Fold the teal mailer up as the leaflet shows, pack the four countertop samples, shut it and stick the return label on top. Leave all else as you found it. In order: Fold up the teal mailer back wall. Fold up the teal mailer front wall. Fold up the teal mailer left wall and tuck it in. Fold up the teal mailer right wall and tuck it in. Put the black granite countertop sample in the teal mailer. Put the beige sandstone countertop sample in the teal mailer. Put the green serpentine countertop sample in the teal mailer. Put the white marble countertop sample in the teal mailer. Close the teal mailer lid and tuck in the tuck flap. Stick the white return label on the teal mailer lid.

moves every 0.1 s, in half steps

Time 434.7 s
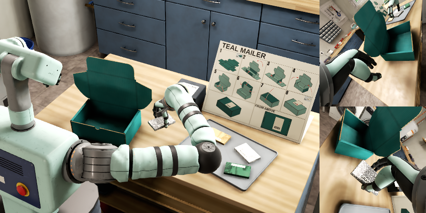C539 R498769566501600500451500587049t513509605i518571606m503571605e529730478 L390753609509599489408504462024t513479605i518442606m503443605e299701574

R432486517500430500500
R428486519500434500500
R426488523500440500500
R413492528500454500500
R394494536500474500500
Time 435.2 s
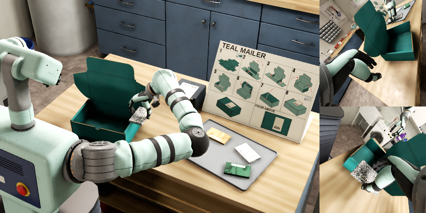C539 R476766574500600500408500540049t513509605i518571606m503571605e522733499 L390753609509599489408504462024t513479605i518442606m503443605e299701574

R380496544500490500500t502522496i499486498
R373498547
R376502548
R383508544
R408528533
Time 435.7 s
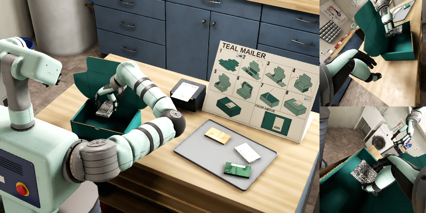C539 R446767586500600499406501535049t513509604i517571605m503571605e504734521 L390753609509599489408504462024t513479605i518442606m503443605e299701574

R450560516
R484582504
R500590500
R503578498
R501550497
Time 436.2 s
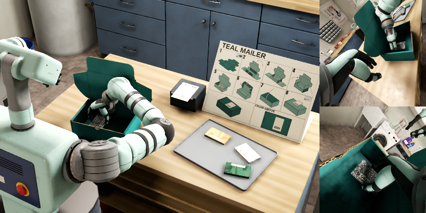C539 R436788590500600500407500536049t514509604i517571605m503571605e497746523 L391753609509599489408504462024t513479605i518442606m503443605e299701574

R501524497
hold
R500498496
hold
hold
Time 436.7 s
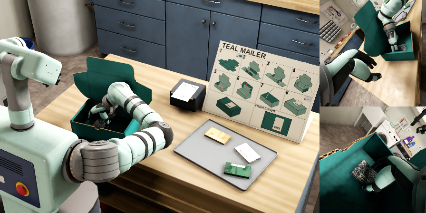C539 R436792590500600500407500536049t514509604i517571605m503571605e497749522 L390753609509599489408504462024t513479605i518442606m503443605e299701574

hold
R501496497
R503496496
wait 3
Rt500511499i500493500m500496500
Rt501500500i500499500m500499500
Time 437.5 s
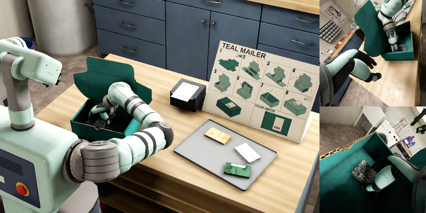C539 R436792590500600500407500536050t514509604i517571605m503571605e497749522 L390753609509599489408504462024t513479605i518442606m503443605e299701574

Rt500499500i500501500m500501500
Rt500499500i500502500m500502500
Rt500499500i500502500m500503500
Rt500498500i500503500m500503500
Rt499491500i500508500m500508500
Rt499492500i500506500m500506500
Rt499495500
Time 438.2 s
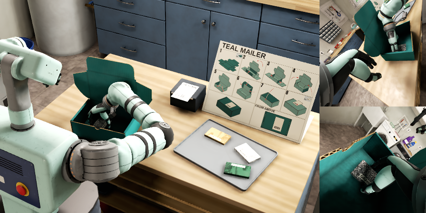C539 R436792590500600500407500536067t513500605i518579605m503579606e497749522 L390753609509599489408505462024t513479605i518442606m503443605e299701574

hold
R501476497
R501440497
R506408494
R516390491
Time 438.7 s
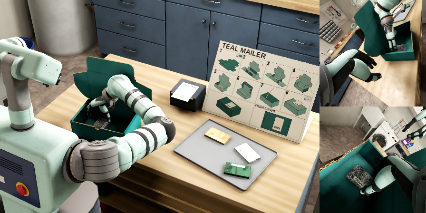C539 R436784590500600500407500536069t513499605i518580605m503580606e499742523 L390753609509599489408504462024t513479605i518442606m503443605e299701574

R545408478500498500500
R586448461
R619482450
R633496447
R633500447498504501500
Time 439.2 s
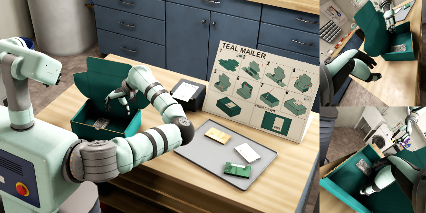C539 R457768581500600501407500535069t513499605i518580605m503580606e515735509 L390753609510599489408505462024t513479605i518442606m503443605e299701574

R628500450497510499500
R618502462499526498500
R606506476499546498500
R598508487500560500500
R595508491500568500500
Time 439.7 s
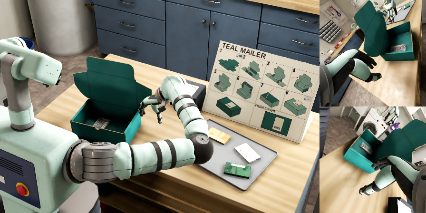C539 R488769572500600500419500559069t513499605i518580605m503580606e526734488 L390753609510599489408505462024t513479605i518442606m503443605e299701574

R594508492500572500500
R590506494500572500500
R590506494499570498500
R590506494499570498500
R591506495502572499500
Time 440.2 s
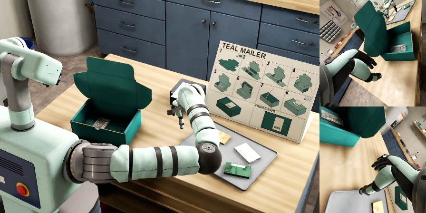C539 R514771570500600500473500596069t513499605i518580605m503580606e530729475 L390753609509599489408504462024t513479605i518442606m503443605e299701574

R591506495502572499500
R590506494499570498500
R590508494499570498500
R591508495501572497500
R591506495501572497500
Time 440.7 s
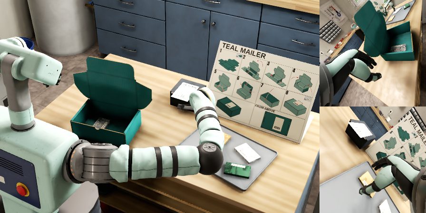C539 R539774569499600500539500592069t513499605i518580605m503580606e530727473 L390753609509599489408504462024t513479605i518442606m503443605e299701574

R568504494499556498500
R532500496499526498500
hold
hold
R497498499500500500500
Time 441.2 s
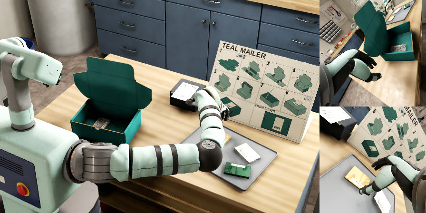C539 R551775568500600500566500575069t513499605i518580605m503580606e530727475 L390753609509599489408504462024t513479605i518442606m503443605e299701574

hold
hold
hold
hold
R496498497
hold
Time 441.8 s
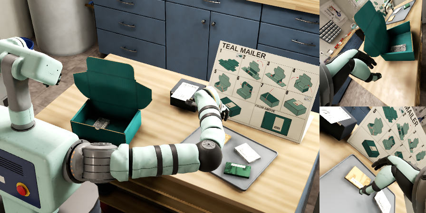C539 R551775568500600500566500575069t513499605i518580605m503580606e530727476 L391753609509599489408504462024t513479605i518442606m503443605e299701574

hold
hold
R504528503500496500500t500495500i500505500m501505500
R507558505500492500500
R507558505502494499500
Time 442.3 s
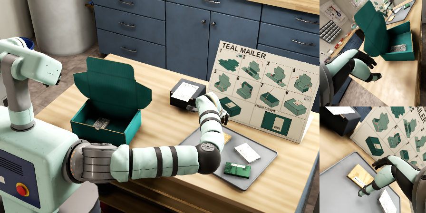C539 R552783569500600500564500577078t513494605i518585605m504584606e529731477 L390753609509599489408504462024t513479605i518442606m503443605e299701574

R504546503502496499500
R500536500
R499526498
R498512497
hold
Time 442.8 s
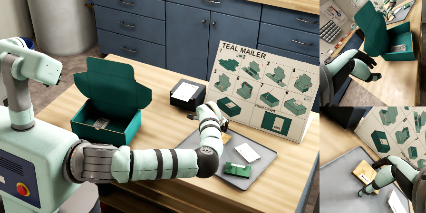C539 R552791569500600500563500578079t513494604i518585605m504585606e528736478 L390753609509599489408504462024t513479605i518442606m503443605e299701574

R499498498
hold
Rt500503500i500497500m500498500
Rt500505500i500495500m500496500
hold
Rt500504500i500496500m500496500
Rt500504500i500496500m500496500
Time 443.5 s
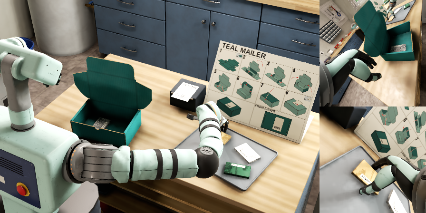C539 R552791569500600500563500578069t513499605i518579605m504581606e528736478 L390753609509599489408504462024t513479605i518442606m503443605e299701574

Rt500504500i500496500m500496500
Rt500504500i500496500m500496500
Rt500504500i500496500m500495500
Rt500504500i500496500m500495500
Rt500504500i500496500m500495500
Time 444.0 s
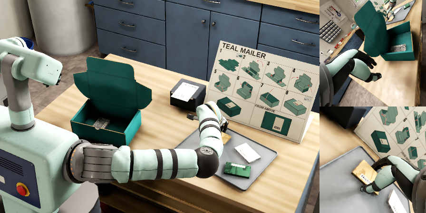C539 R552791569500600500563500578057t513505605i517574605m504574606e528736478 L390753609509599489408504462024t513479605i518442606m503443605e299701574

Rt500504500i500496500m500495500
Rt500504500i500495500m500495500
Rt500502500i500499500m500499500
Rt500511500i500494500m500497499
Rt501519498i500489499m500495499
Rt501521498i500487499m500493499
R498492497t501521497i500486499m500492499
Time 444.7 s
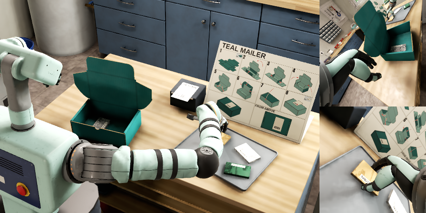C539 R552791569500600500563500578050t513508605i518570605m504571605e528736478 L390753609509599489408504462024t513479605i518442606m503443605e299701574

R493470492500498500500t501521497m500491499
R484442491500494500500i499486498
R459422495500472500500
R434420505500450500500
R417436507500436500500
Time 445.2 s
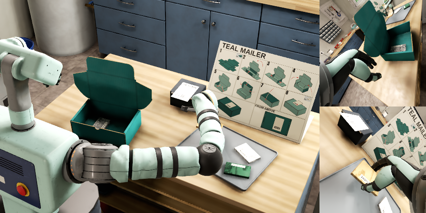C539 R544777569501600500546499589049t513508605i517570605m504570606e530729474 L391753609509599489408504462024t513479605i518442606m503443605e299701574

R410458506500430500500
R406472504498430501500
R405480502499430503500
R404484500501428502500
R402486501501428502500
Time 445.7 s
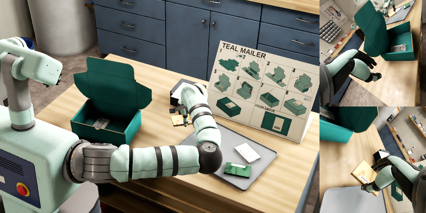C539 R519770570501600500482500598049t513508605i517570605m504570606e530729475 L391753609509599489408504462024t513479605i518442606m503443605e299701574

R402486501500428500500
R402484501500428500500
R402484501499430503500
R403484503499430503500
R402486504500432500500
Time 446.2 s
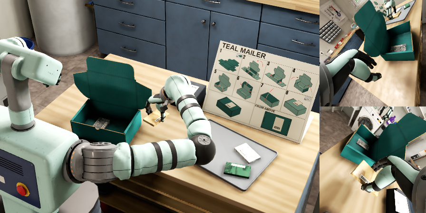C539 R490767572500600500421500561049t513508605i517570605m504570606e526732487 L390753609509599489408504462024t513479605i518442606m503443605e299701574

R397488509500436500500
R390492520498454501500
R383496533501474502500
R381504541501490502500
R393514541
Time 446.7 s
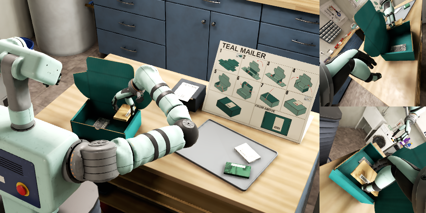C539 R463767579500600500406500535049t513508605i517570605m504570606e516734508 L390753609509599489408504462024t513479605i518442606m503443605e299701574

R428544526
R465574510
R492588502
R501588497
R503566496
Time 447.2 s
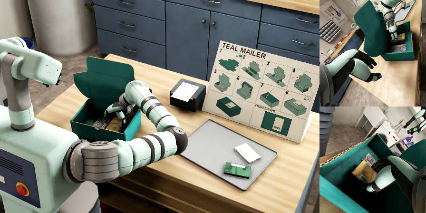C539 R453788583500600500407500536049t513508605i517570605m504570606e508746513 L391753609509599489408504462024t513479605i518442606m503443605e299701574

R501538497
R501514497
hold
R501496497
hold
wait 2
